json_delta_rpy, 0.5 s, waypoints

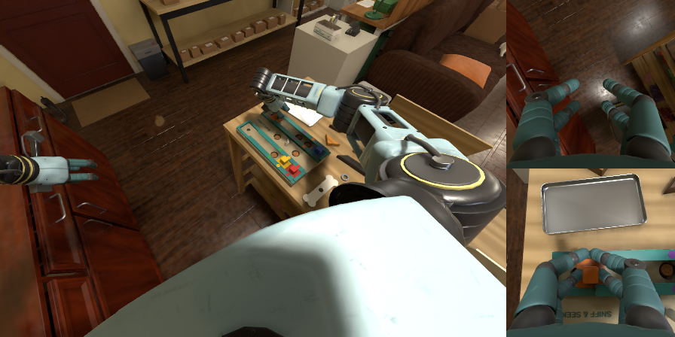R 575 -412 66, 10 -52 -85, -98 -18 -1, 0, tips 19 -9 128, 19 6 127, -19 17 131, -19 -18 131. L 543 301 165, 40 -13 -90, -31 -95 0, 32, tips 19 24 131, 19 -23 131, -19 -24 131, -19 24 131. Base. Camera 113 -30 603, 42 -23 -88, -47 -88 0

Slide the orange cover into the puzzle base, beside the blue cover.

{"right": {"position": {"x": -131.0, "y": -26.7, "z": 1.0}, "rotation": {"roll": 0.1, "pitch": 0.1, "yaw": -0.3}, "thumb": {"thumb_x": 0.0, "thumb_y": 0.7, "thumb_z": -0.1}, "index": {"index_x": 0.0, "index_y": -0.4, "index_z": -0.2}, "middle": {"middle_x": 0.0, "middle_y": -13.1, "middle_z": -4.7}, "ring": {"ring_x": 0.0, "ring_y": 12.5, "ring_z": -4.9}}, "left": {"position": {"x": -0.8, "y": -0.6, "z": 0.6}, "rotation": {"roll": 0.1, "pitch": 0.0, "yaw": 0.0}, "grip": 0.29, "thumb": {"thumb_x": 0.0, "thumb_y": 0.2, "thumb_z": 0.0}, "index": {"index_x": 0.0, "index_y": 0.0, "index_z": 0.1}, "middle": {"middle_x": 0.0, "middle_y": -0.8, "middle_z": 0.2}, "ring": {"ring_x": 0.0, "ring_y": 0.7, "ring_z": 0.2}}}
